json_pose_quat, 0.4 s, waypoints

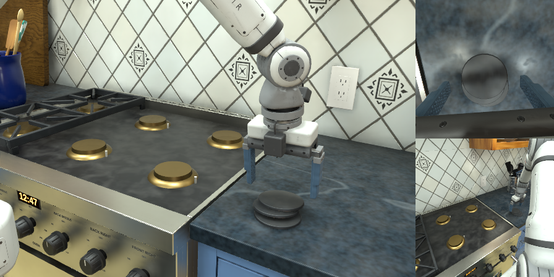R 474 -424 56, 12 -4 -99, -1 -100 4, 110. Camera -123 -605 369, 81 46 -35, 50 -86 3
{"arm": {"position": [0.474, -0.424, 0.056], "rotation": [0.022, 0.998, -0.002, 0.060], "gripper": 0.110}}

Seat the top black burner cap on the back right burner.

{"arm": {"position": [0.484, -0.425, 0.028], "rotation": [0.019, 0.998, -0.003, 0.062]}}
